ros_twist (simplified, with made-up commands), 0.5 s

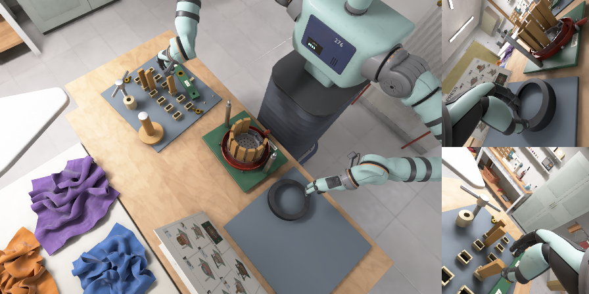R 513 -342 158, 0 0 -100, 9 -100 0, 31, tips 12 18 104, 20 61 106, 5 61 105. L 401 325 92, 18 5 -98, -84 53 -12, 26, tips 12 -20 105, 20 -59 105, 5 -58 105. Base. Camera 800 266 952, -28 -28 -92, -77 64 4

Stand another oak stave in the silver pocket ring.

right_twist: {linear: {x: 0.000, y: 0.000, z: -0.026}, angular: {x: 0.00, y: 0.01, z: 0.00}}
right_gripper: {position: 0.031}
right_thumb: {thumb_x: 0.000, thumb_y: 0.000, thumb_z: 0.000}
right_index: {index_x: 0.000, index_y: 0.000, index_z: 0.000}
right_middle: {middle_x: 0.000, middle_y: 0.000, middle_z: 0.000}
left_twist: {linear: {x: 0.000, y: 0.000, z: 0.000}, angular: {x: 0.00, y: 0.00, z: 0.00}}
left_gripper: {position: 0.027}
left_thumb: {thumb_x: 0.000, thumb_y: 0.000, thumb_z: 0.000}
left_index: {index_x: 0.000, index_y: 0.000, index_z: 0.000}
left_middle: {middle_x: 0.000, middle_y: 0.000, middle_z: 0.000}
cmd_vel: {linear: {x: 0.000, y: 0.000}, angular: {z: 0.000}}
